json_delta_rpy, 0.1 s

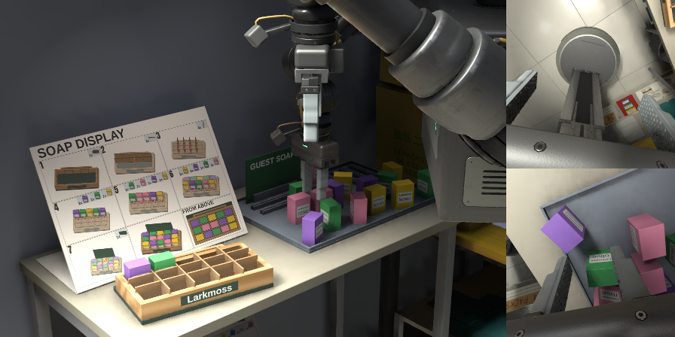R 331 -432 112, 1 0 -100, 62 -79 0, 43. L 313 51 428, 0 0 -100, 0 -100 0, 110. Base. Camera 259 1253 821, 11 -92 -36, -99 -11 -2

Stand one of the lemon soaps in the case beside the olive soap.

{"right": {"position": {"x": -21.3, "y": -19.6, "z": -0.4}, "rotation": {"roll": 0.0, "pitch": -0.5, "yaw": 0.7}}}
